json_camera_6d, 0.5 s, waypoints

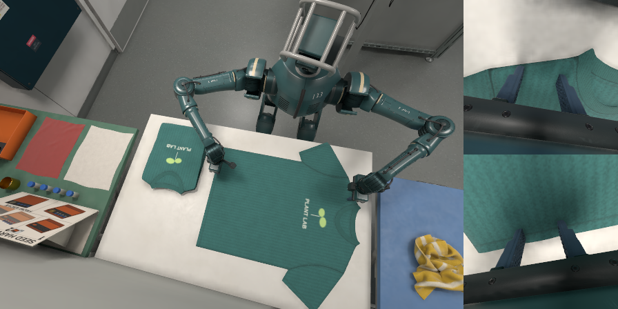R -63 63 1127, 6 36 93, -23 91 -34, 51. L 553 179 1043, 6 36 93, -23 91 -33, 51. Base. Camera 1886, -6 -35 -93
{"right": {"position": [-0.063, 0.063, 1.127], "rotation": [0.971, 0.196, -0.136, -0.232, 0.911, -0.340], "gripper": 0.051}, "left": {"position": [0.553, 0.179, 1.043], "rotation": [0.971, 0.200, -0.133, -0.234, 0.913, -0.334], "gripper": 0.051}, "base": [0.000, 0.000, 0.000]}

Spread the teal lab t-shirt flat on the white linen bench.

{"right": {"position": [-0.062, 0.064, 1.129], "rotation": [0.971, 0.196, -0.136, -0.231, 0.911, -0.341], "gripper": 0.051}, "left": {"position": [0.553, 0.180, 1.046], "rotation": [0.971, 0.197, -0.132, -0.231, 0.914, -0.334], "gripper": 0.051}, "base": [0.000, 0.000, 0.000]}
